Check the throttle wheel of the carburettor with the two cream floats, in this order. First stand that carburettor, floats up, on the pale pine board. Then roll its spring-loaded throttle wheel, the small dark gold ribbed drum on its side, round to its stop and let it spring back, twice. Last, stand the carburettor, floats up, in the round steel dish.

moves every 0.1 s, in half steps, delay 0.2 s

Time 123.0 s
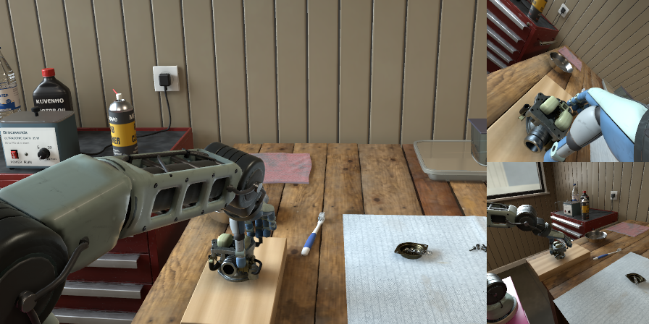C519 R497616477502600508525492596075t513495605i518583605m503583605r489584603l476584588e443555356

Rt500508501i500497501m500499500r500500499l500498501
Rt500517501i500492501m500496500r501500500
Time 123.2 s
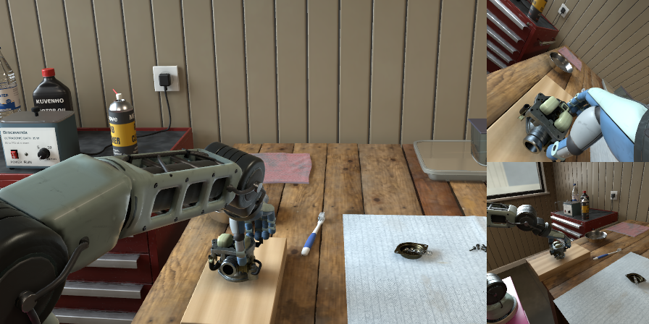C519 R497616477502600508525492596064t513500604i517576605m503577605r490576602l477576591e443555356

Rt500523500i500489500m500494500r501498500
Rt501521500
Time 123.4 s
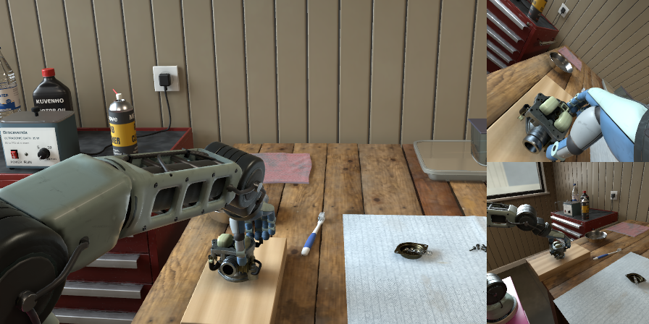C519 R497616477502600508525492596063t513501605i517576606m503578605r489576602l477575592e443555356

Rt501520499i500489500m500493500l500499500
Rt501520499r500497500
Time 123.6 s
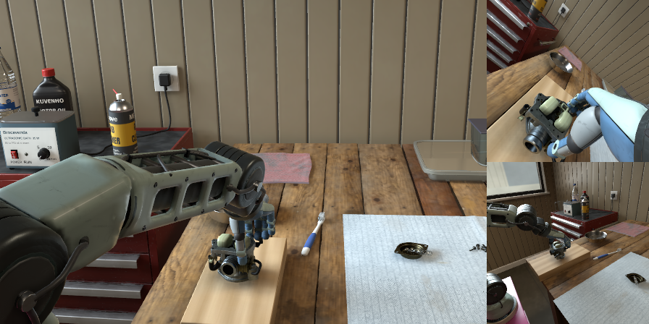C519 R497616477502600508525492596061t513503605i517575606m503577605r489576602l477575592e443555356

hold
Rt501516500i500491500m499496500
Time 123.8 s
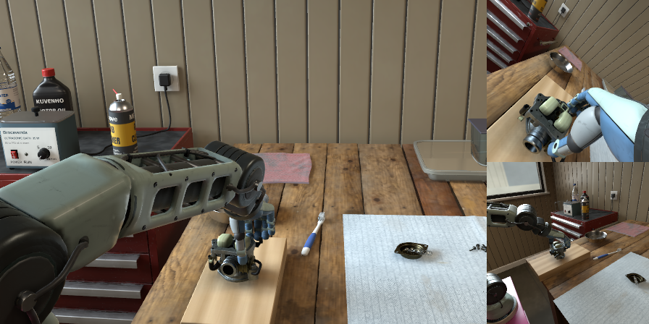C519 R497616477502600507525492597060t513503605i517575606m504576605r489576602l477573592e443555357

Rt501512500i500492500m499499500
R498502499503500499500
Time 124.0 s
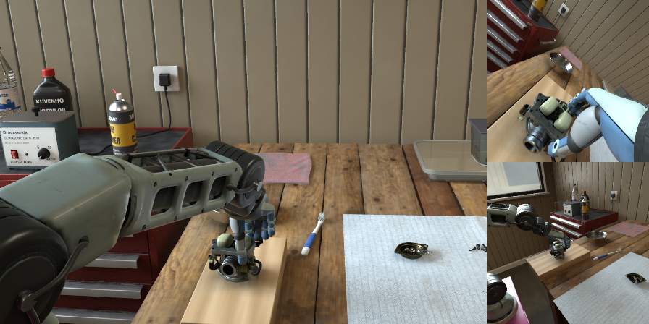C519 R497616477502600507525492597059t513503605i517575606m504574606r489575602l477574592e443555357

R499504497507500497500
R498506496512500496500t501510500i501494500m498500499r501499500
R497512493518500495500t501506500i501497500m498501499
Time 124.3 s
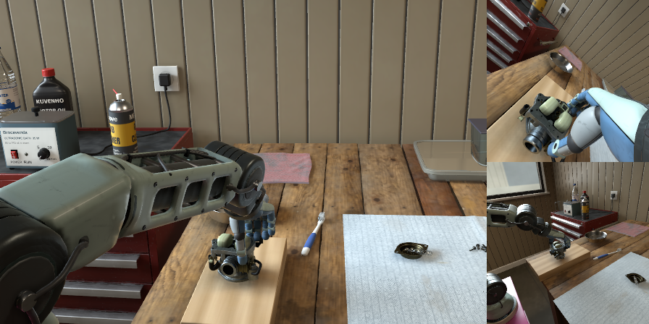C519 R497616477502600508525492596060t513503605i517575606m504574606r489575602l477574592e443555356

R497516493522500495500
R496516495526500493500t501509501m498500500r501500500
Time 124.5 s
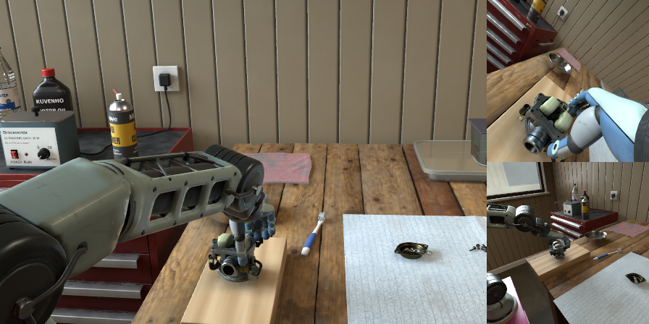C519 R497616477503599511525488596061t513501605i517575606m504575605r489575602l477574592e443556354

R498516496529500492500t500512501i500493500
R498514496529500492500t500514501i500491501
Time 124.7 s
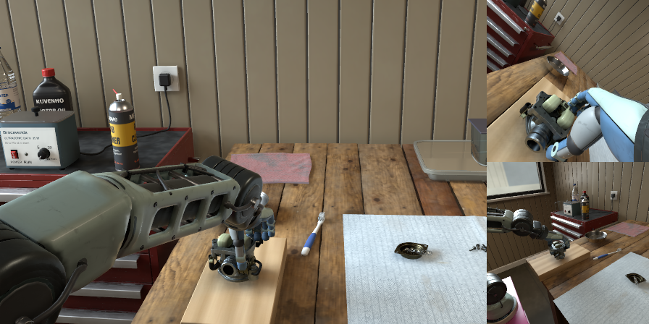C519 R497617477505598519525480595066t513499604i517578605m504577605r489576602l477574592e444558350

R499512497526500493500t500516501i501490501r502500500
R498512499523500493500t500518501i501488501m498497500
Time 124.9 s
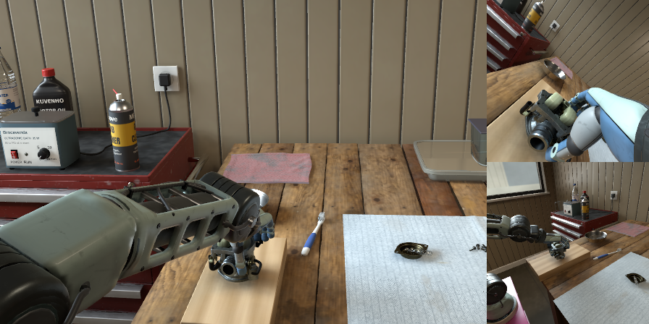C519 R497618477508595529524470592069t513497604i517579605m504578605r489577602l477574592e447560345

R498510499519500496500
R498508499514498497500t500520501i501486501m498496500
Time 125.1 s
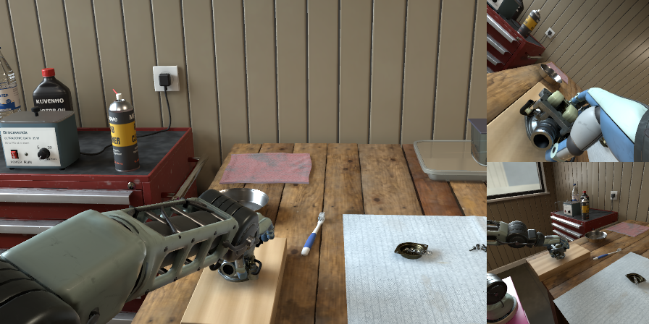C519 R497620477511591540523459588069t513497604i517581605m504578605r489577602l477574592e451564339

R499506502508498498500
R500506500506500499500t501522500i501484501m498496500
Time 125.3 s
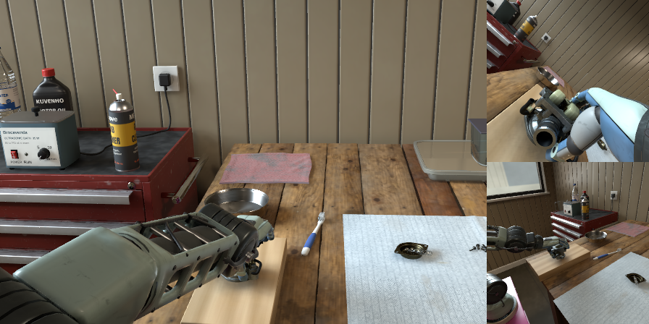C519 R497620477512588545522453586069t513498604i517581604m504578605r489578602l477574592e454566337

R498504499
Rt501524500i501482501m498495500r501498500
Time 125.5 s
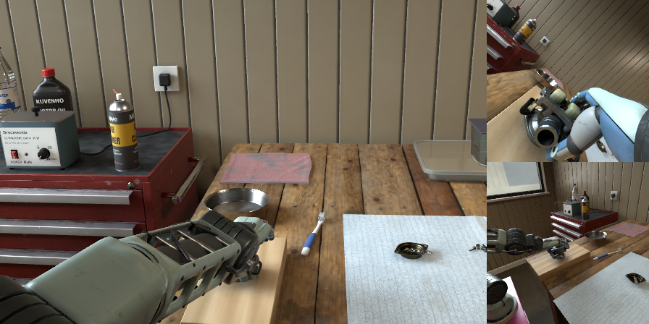C519 R497620477512587547522452585068t513498604i517581605m504578605r489578602l477574592e455566337

hold
R499500502t500512501i500491501m499497500r501499500
